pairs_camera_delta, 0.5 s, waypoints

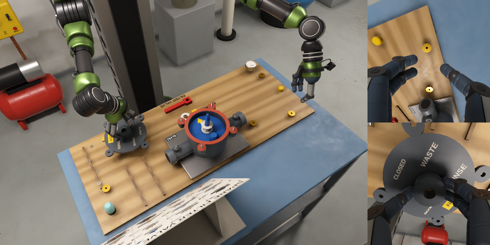R -218 30 1017, 5 61 79, -64 63 -44, 40, tips 0 -29 145, 12 28 147, -12 28 146. L 427 -106 1011, 5 61 79, 12 78 -61, 36, tips 0 27 146, 12 -26 146, -12 -25 146. Base. Camera 903, -5 -61 -79

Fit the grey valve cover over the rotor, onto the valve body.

R: position x=+105 y=-64 z=-73 rotation rx=+1.5 ry=+20.7 rz=+26.3 grip=-15 thumb thumb_x=+0 thumb_y=+14 thumb_z=-4 index index_x=+0 index_y=-13 index_z=-3 middle middle_x=+0 middle_y=-13 middle_z=-3 | L: position x=+0 y=+0 z=+0 rotation rx=+0.0 ry=+0.0 rz=+0.0 grip=+1 thumb thumb_x=+0 thumb_y=+0 thumb_z=+0 index index_x=+0 index_y=+0 index_z=+0 middle middle_x=+0 middle_y=+0 middle_z=+0 | base forward=+0 left=+0 turn_left=+0.0
